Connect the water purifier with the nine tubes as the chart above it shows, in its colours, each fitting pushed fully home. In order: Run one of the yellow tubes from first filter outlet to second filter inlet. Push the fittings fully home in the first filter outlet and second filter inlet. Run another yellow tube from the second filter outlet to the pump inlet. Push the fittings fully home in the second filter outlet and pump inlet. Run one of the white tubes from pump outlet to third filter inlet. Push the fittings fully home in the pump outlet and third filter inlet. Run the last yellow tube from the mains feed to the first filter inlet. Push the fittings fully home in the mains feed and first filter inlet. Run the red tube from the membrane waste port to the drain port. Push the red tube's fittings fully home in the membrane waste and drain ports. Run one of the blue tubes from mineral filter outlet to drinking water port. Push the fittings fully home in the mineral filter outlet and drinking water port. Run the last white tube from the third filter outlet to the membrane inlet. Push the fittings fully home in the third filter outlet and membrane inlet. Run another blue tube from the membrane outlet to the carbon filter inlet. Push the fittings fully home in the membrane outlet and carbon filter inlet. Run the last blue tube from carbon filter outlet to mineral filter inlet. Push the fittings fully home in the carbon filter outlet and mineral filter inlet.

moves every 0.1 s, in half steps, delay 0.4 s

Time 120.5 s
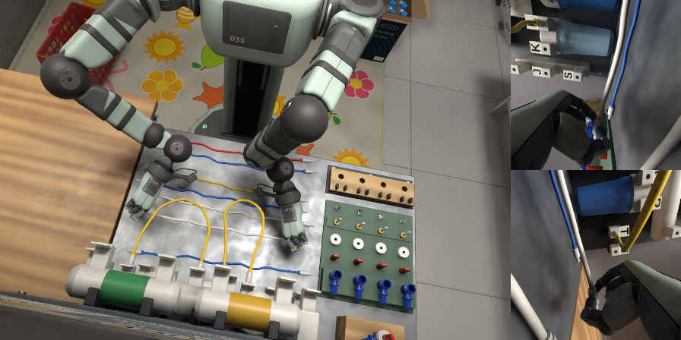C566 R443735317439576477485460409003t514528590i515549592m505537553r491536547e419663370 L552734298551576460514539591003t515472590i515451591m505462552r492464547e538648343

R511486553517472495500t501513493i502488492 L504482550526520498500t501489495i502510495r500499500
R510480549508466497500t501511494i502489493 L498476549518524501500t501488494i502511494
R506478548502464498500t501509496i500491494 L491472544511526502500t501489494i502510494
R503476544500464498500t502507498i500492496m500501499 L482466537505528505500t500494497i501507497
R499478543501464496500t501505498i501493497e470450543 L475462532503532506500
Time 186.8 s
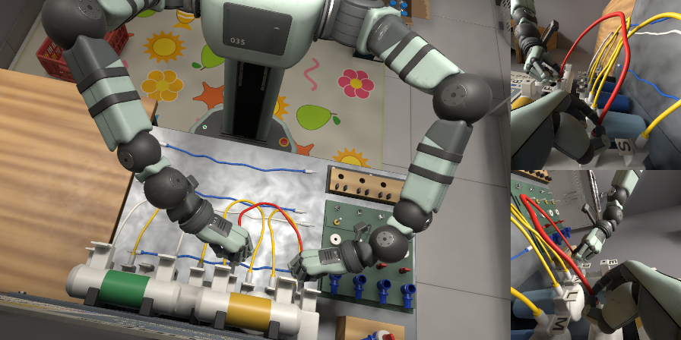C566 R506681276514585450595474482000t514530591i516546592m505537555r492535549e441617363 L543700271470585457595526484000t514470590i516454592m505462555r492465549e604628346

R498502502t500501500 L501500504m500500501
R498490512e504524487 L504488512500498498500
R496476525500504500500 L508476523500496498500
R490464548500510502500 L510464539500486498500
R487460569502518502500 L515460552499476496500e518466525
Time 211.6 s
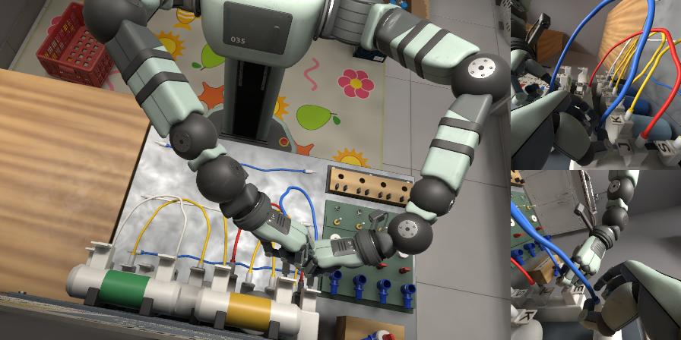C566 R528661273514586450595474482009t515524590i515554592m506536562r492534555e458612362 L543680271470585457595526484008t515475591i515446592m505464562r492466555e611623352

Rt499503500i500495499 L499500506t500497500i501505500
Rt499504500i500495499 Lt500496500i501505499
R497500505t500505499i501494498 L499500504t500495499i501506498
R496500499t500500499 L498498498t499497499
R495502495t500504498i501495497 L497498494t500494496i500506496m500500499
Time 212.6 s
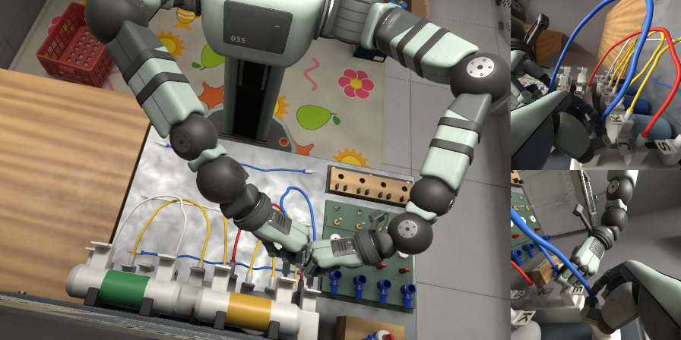C566 R528661273515585450595474483000t515528591i516543593m506536562r492534555e458613361 L544680271470585457595526484000t515471591i516456593m505464562r492466555e610623352

Rr500500498 Lr500500498
Rm500500497r500500498 Lm500500497r500500498
Rr500500498 Lr500500498
R495504495m500500497r500500498 L499498494m500500498r500500498
Rr500501498 L499498492m500499498r500500498
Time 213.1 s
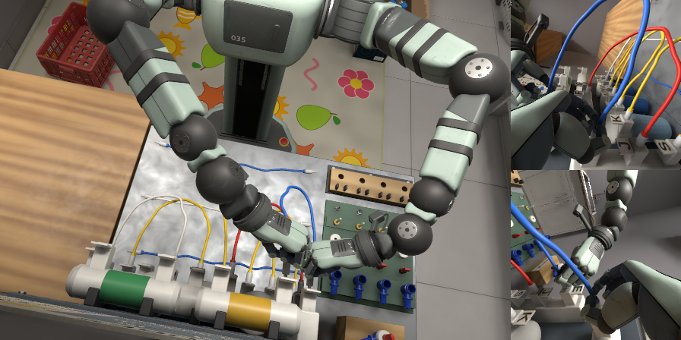C566 R528661272515585450595474483000t516529590i516544592m506536558r492534552e458613361 L543680271470585457595526484000t515470591i516456592m505464558r492466552e610624351

R494504491m500501498r500501498 L500498488r500499498
R492504487 L499498484
R489504484r500501499 L499500480
R487504480 L496500478r500499499
R486504478 L498502476
Rt501515493 L498502478
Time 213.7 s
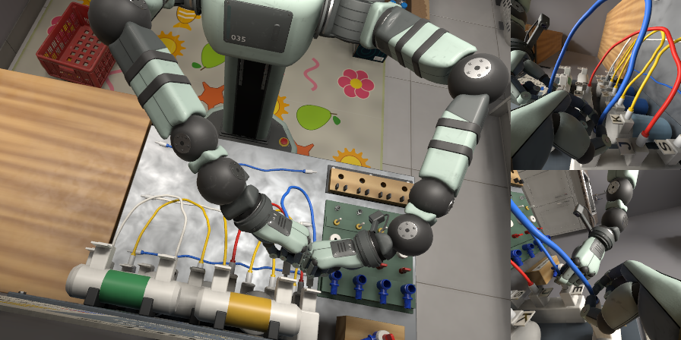C566 R529661272515585450595474483000t515529590i516544592m506537554r492535548e459614361 L543680271470585457595526484000t515470591i516456592m505463553r492466548e609624351

R487504480i503487491
hold
hold
R488504488 L500500486
R489506492
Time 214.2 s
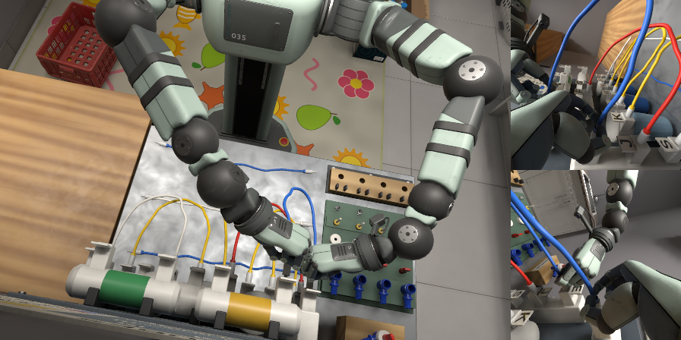C566 R529661271515586451595474483000t516529590i516544591m506537553r492536547e460615360 L543680269470585458595526484000t515470590i517456591m505463553r492464547e607625349

R488506490 L498500490
R488506486 L499500492
R487506484 L499500494
R490504485 L499500496
L500500498
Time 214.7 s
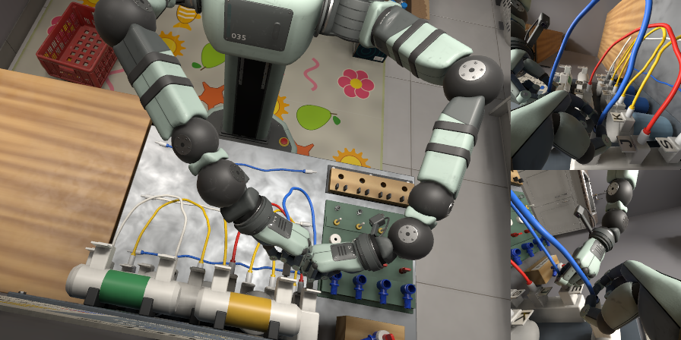C566 R528661271515585450595474483000t516529590i516544591m506537553r492536547e460615360 L543680269470585458595526483000t515470590i517456591m505463553r492464547e607625349

R488502488 L500500500
L500502502
L500502502
L500502502
Lt501489494i502511493
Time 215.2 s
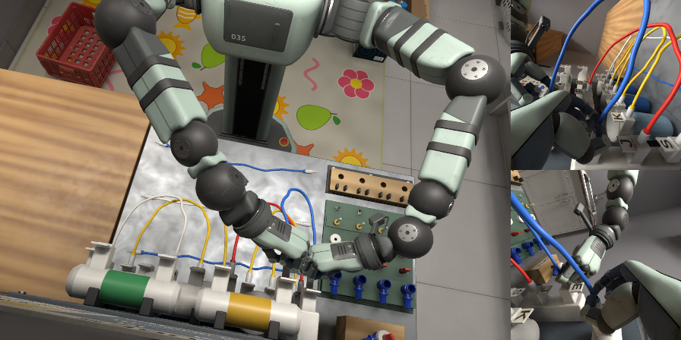C566 R528661270515586450595474483000t516529589i516544591m506537553r492536547e460615359 L543680269470585457595526484000t515470591i516456592m505463553r492464547e608624350

Lt500492497i501507496m500499499
Lt500492496
hold
hold
hold
R489502494 L499502504
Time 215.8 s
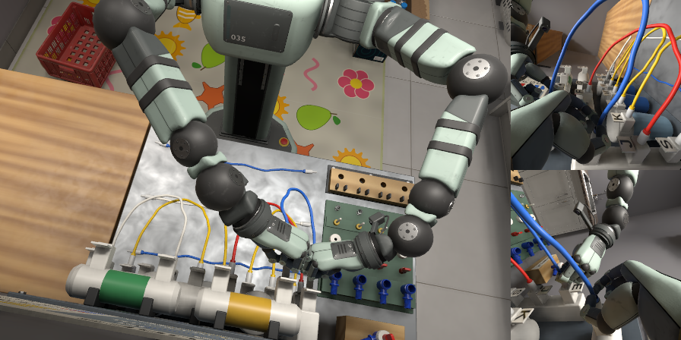C566 R528661270515586450595474483000t516529589i516544591m506537553r492536547e460615360 L543680270470585456595526484000t515470591i516455592m505462553r492464547e609624350

R490502500 L499502506
R493502507 L500502510
R494500513 L500502512
R495500519i503486491 L500500514i500508495
R497500521 L501500516t500490495i500509494
R499500518500500500500t501513494i503487492 Lt500489494i500511493
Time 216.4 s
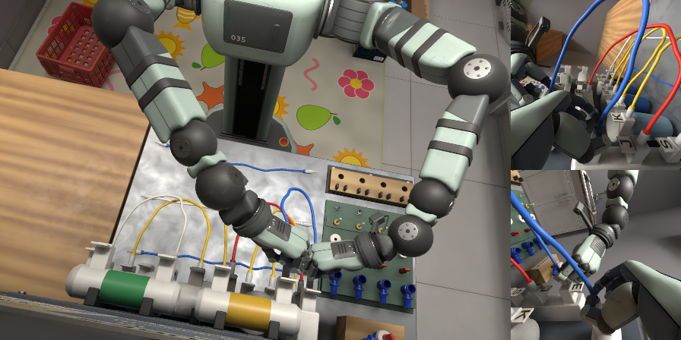C566 R528661270515585450595474483000t516529589i516544591m506537553r492536547e460614360 L543680270470585456595526484000t516470591i517455592m505462552r492464547e609624351

Rt501514492i503486490 Lt501487493i501512492
Rt501515492 Lt501486492i502513491
Lt501485491i502514490
hold
hold
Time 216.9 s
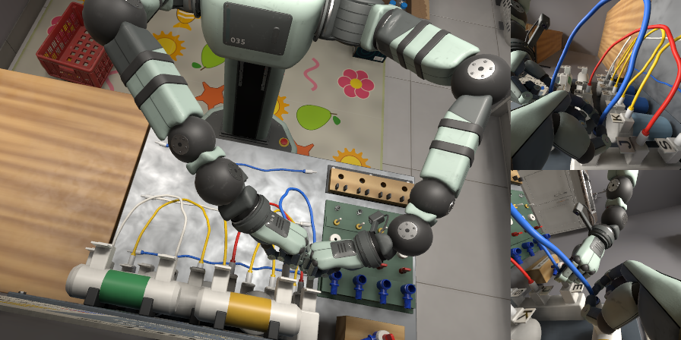C566 R528661272514585450595473482000t515530591i516544592m506537553r492536547e458612362 L543680270470585456595526484000t515470591i517456592m505462552r492464547e610623352

hold
Rt501510494i502491493m500500502r500499502 Lt501490494i502508494m500501503r500500502
Rt500500498i500502498m500500505r500498505 Lt500499498i500498498m500502506r500502505
Rt499494500i499510499r500499506 Lt500506499i499490499m500501508r500501506
Rt500492500i499511499r500499505 Lt500507500i499489500
Rt500492500m499499505r500499504 Lt500507500m500500504r500501504
Rt500497500i499503500m499500504 Lt500503500m500500503r500501503
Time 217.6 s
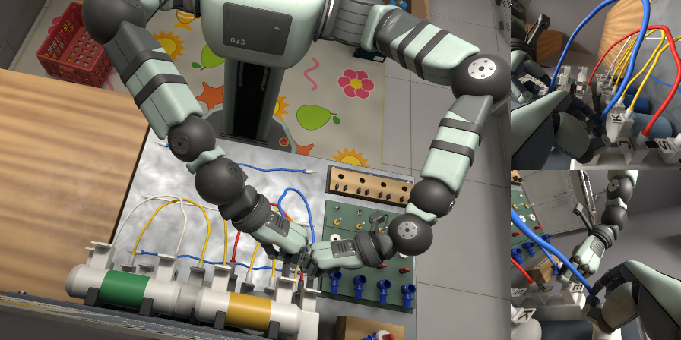C566 R528661272514585450595474482000t515530591i516545593m506537553r492536547e457611362 L544680270470585456595526484000t515470591i516455592m505462553r492464547e611623352

Rm500500504 Li500499500
L501500504i500501500
R496492513 L504488512i500501500
R494480525 L508476525500498498500
R489466544498506500500 L516464550500494498500
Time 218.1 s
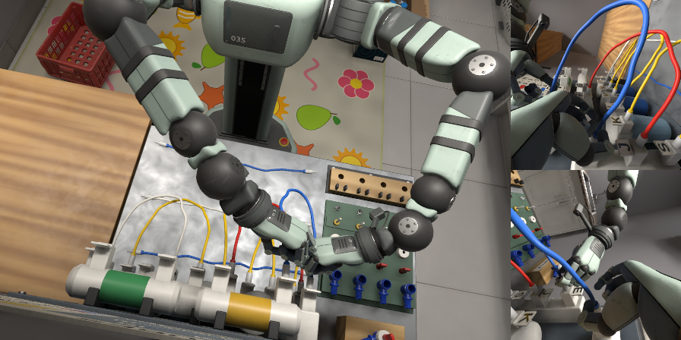C566 R528661274514585450595474482011t514522590i514556591m505536561r492533555e458612362 L544680272470585457595526484011t515477590i515444592m505463562r492466555e611623352

R484462563498512502500 L520456574500488498500
R479466580501520504500 L521462594499480496500e541484550
R472478592501528506500e477464536 L521476606499476496500
R466490593501532506500 L520490612501476496500
R462500589501532506500 L518500611503476493500
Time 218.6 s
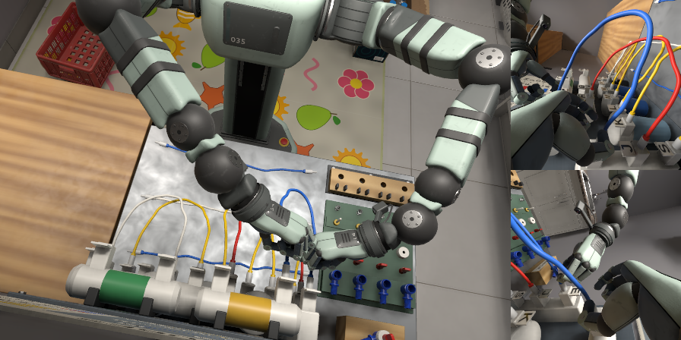C566 R527657277514585449595474481011t514523590i514556591m505537563r492533555e455607365 L545676276471585456596525486011t515477590i515445592m505463563r492466555e614619357

R455514582503532506500 L517518605503474493500e537532541
R447526575503534506500 L518536598501474496500e539566528
R442538564501534506500 L519562580501474496500e530578509
R438548557501534506500 L520584560501474494500e513562494
R434558545503534504500 L517598540503476493500
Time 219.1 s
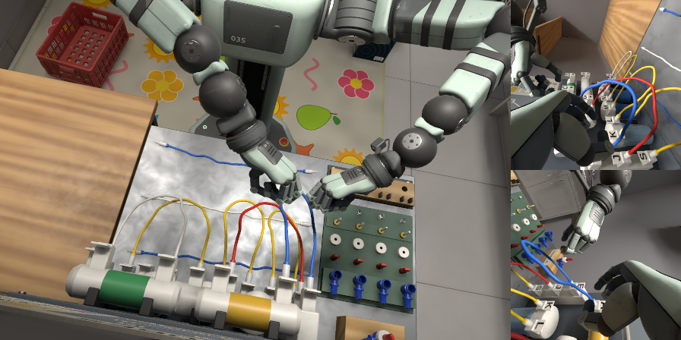C566 R520652299498585448588477459011t514523590i514556591m505537563r492533555e447593381 L551671302483586452597522505011t515477590i515445592m505463563r492466555e631619379

R433564539503534504500 L512604526503476495500
R432568533501534506500 L510598515503472495500
R436568529501532506500 L509584509501470494500
R437568526501532504500 L507566505501466494500e454446414
R437570524501534504500 L505552503501464492500e437444399
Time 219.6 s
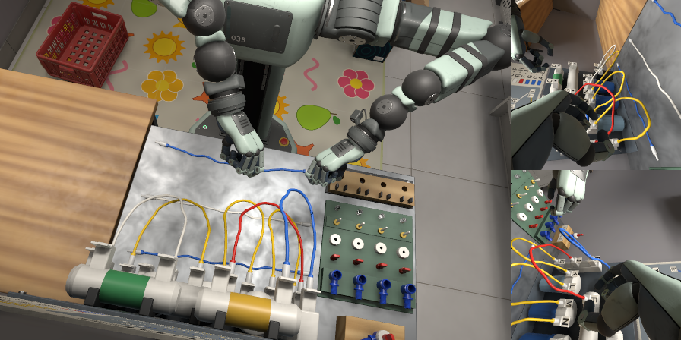C566 R504662314479585452573481434011t514523590i514556591m505537563r492533555e447586390 L555688319498587450594518528011t515477590i515445592m505463563r492466555e640641386

R436572520501534504500 L502544502501462492500e421450389
R440570518501532504500 L500542502499464494500e407454389
R448564519502530502500 L502538502499468494500e391456392
R456556517500526502500 L503534504501472494500e374456401
R460550517500522502500 L497528507499476496500e347456405
